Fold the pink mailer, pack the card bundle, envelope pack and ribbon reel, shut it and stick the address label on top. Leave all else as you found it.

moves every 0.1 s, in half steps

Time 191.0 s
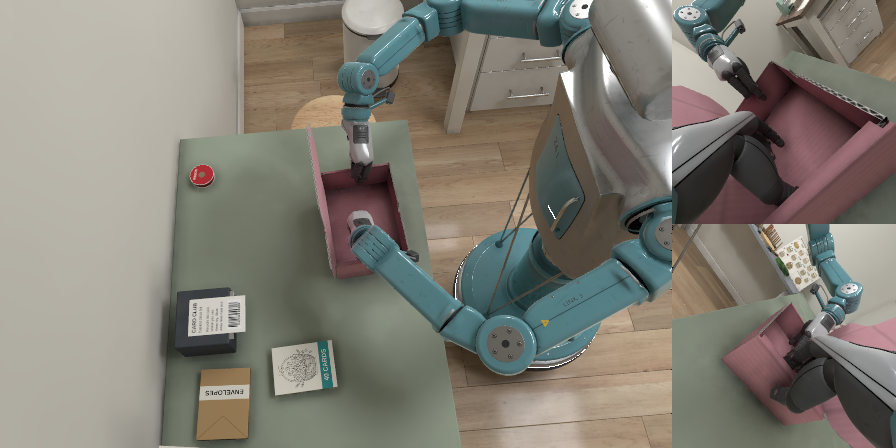C563 R504776420480597484514486402000t515537623i520555622m506546560e558730499 L504784380484599498515501401048t512497624i514411625m506456573e562730308

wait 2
Rt503524490i499490495
Rt502520492i498494497
R503544494t502517493i498496498
R503546494t502516494i499498499
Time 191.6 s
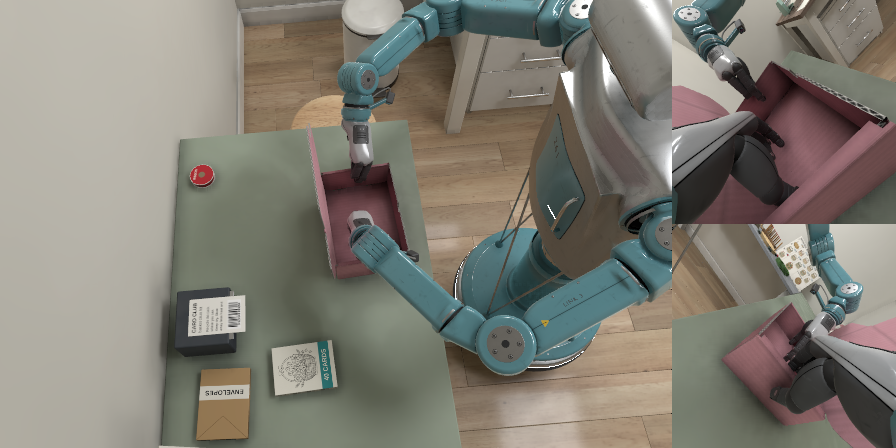C563 R504776420480597484514486402000t515536623i518555622m506546560e558730499 L504784380484599498515501401048t512497624i514411625m506456573e562730307

R503548494t502515495i500499499
R503550494t502514496i500500499
Rt502513496
R502550496i500501501
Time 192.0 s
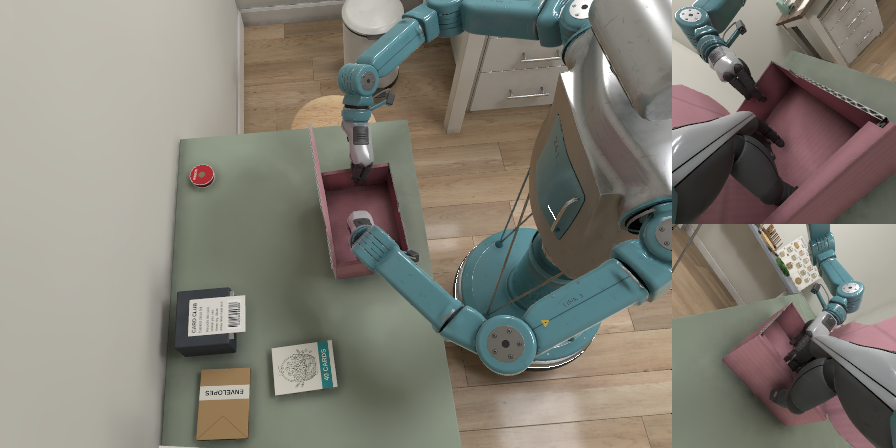C563 R504777419480597484514486402001t515535624i517556621m506546561e557731499 L504784380484599498515501401048t512497624i514411625m506456573e562730308

Rt502513496
hold
L500532494
hold
Rt502513496i499500500
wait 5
R501546499499498493500
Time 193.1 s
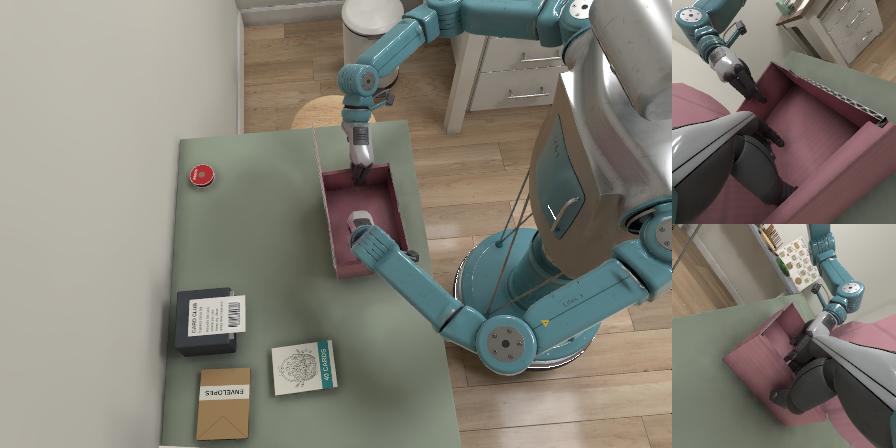C563 R504777419480597484514486402002t515534624i517557623m506546560e558731499 L504784380484599498515501401048t512497624i513411625m506456573e562730308

R501542507488498493500e511522506
R499534520475500491500
R498528527469500490500
R496524531466500490500t502514496i500497499
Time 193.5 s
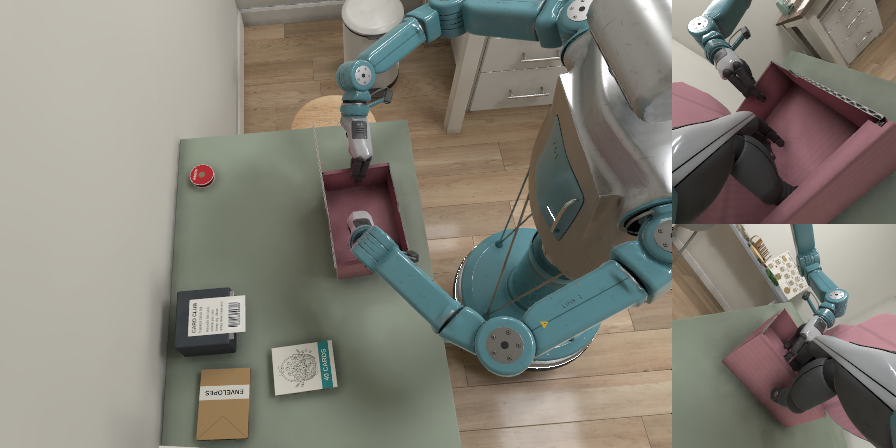C563 R504777420483594472514474404001t514537623i516558623m506548563e560735502 L504784380484599498515500401048t513496624i514410625m506456573e562730307

R495516535465500492500t502513497
R493510537466500493500
R492502538466502493500t501505499i502488497
R490496534466502493500t501503499
